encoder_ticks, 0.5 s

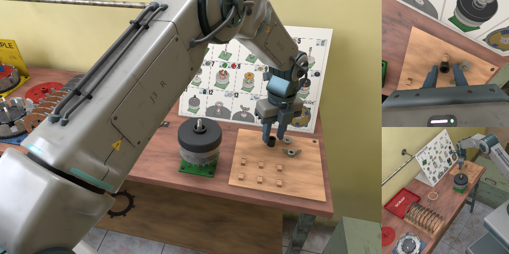R joints -2 61 -11 71 12 49 -62, 694 -52 31, 0 -1 -100, 77 -64 0, 34. Torso joints 500. Camera 72 -212 578, 63 44 -64, 56 -83 -2
2031,2739,1924,2858,2186,2606,1343,34,500

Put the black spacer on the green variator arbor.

2030,2730,1925,2861,2183,2612,1345,12,500
